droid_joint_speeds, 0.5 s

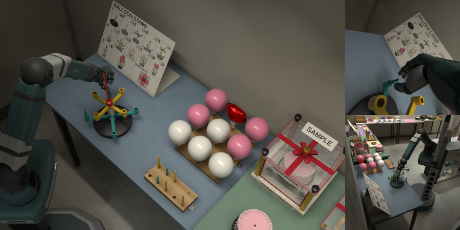R joints -66 41 101 0 -6, 294 568 145, 6 -1 -100, 32 95 1, 24, tips 15 27 124, 21 66 125, 4 66 125. Torso joints 637. Base. Camera 574 -633 1597, 1 58 -82, 100 -1 1

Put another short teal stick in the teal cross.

[0.01, -0.21, 0.01, 0.20, 0.00, 0.75, 0.000, 0.000, 0.000, 0.000, 0.000, 0.000, 0.000, 0.000, 0.000, 0.000, 0.000, 0.000, 0.000]
